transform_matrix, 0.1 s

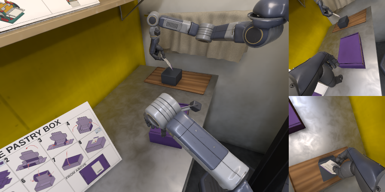R 481 -471 210, -60 -12 -79, 77 14 -62, 0, tips 16 40 123, 24 51 125, 6 51 123, -10 43 56, -22 42 51. L 489 72 164, 0 0 -100, -28 96 0, 31, tips 15 -24 124, 21 -70 126, 4 -70 126, -12 -70 122, -27 -73 109. Base. Camera 459 470 640, 15 -78 -61, -99 -9 -12
right matrix: -0.187 0.775 -0.604 0.481 0.982 0.142 -0.121 -0.471 -0.008 -0.616 -0.788 0.210; gripper: 0.000; thumb: 0.016 0.040 0.123; index: 0.024 0.051 0.125; middle: 0.006 0.051 0.123; ring: -0.010 0.043 0.056; little: -0.022 0.042 0.051
left matrix: -0.960 -0.279 -0.004 0.489 -0.279 0.960 -0.001 0.072 0.004 0.001 -1.000 0.164; gripper: 0.031; thumb: 0.015 -0.024 0.124; index: 0.021 -0.070 0.126; middle: 0.004 -0.070 0.126; ring: -0.012 -0.070 0.122; little: -0.027 -0.073 0.109
base: 0.000 0.000 0.000

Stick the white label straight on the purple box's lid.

right matrix: -0.346 0.733 -0.585 0.477 0.938 0.266 -0.223 -0.451 -0.008 -0.626 -0.780 0.209; thumb: 0.017 0.054 0.118; index: 0.022 0.047 0.124; middle: 0.006 0.044 0.119; ring: -0.010 0.042 0.056
left matrix: -0.960 -0.279 -0.004 0.489 -0.279 0.960 -0.001 0.072 0.004 0.000 -1.000 0.164; thumb: 0.015 -0.023 0.124; index: 0.021 -0.070 0.125
